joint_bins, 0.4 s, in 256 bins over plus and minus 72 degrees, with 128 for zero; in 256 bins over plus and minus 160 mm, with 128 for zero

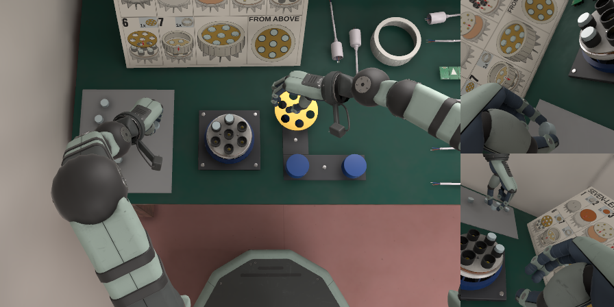R joints 116 19 38 90 -8 -19 -50, 534 20 131, -16 33 -93, 56 81 19, 17, tips 12 25 104, 20 55 105, 5 55 105, -9 34 55. L joints 133 17 -20 108 -30 3 -44, 510 298 71, 0 0 -100, -91 42 1, 6, tips 13 -26 104, 13 -53 106, 5 -37 58, -8 -34 52. Torso joints 662. Base. Camera 202 140 1106, 23 -1 -97, -1 -100 1

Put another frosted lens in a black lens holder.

128 128 128 128 128 128 128 55 128 128 128 128 128 128 128 128 128 128 128 128 137 111 140 146 134 138 135 0 128 128 128 128 128 128 128 128 128 128 128 128 128 128 128 128
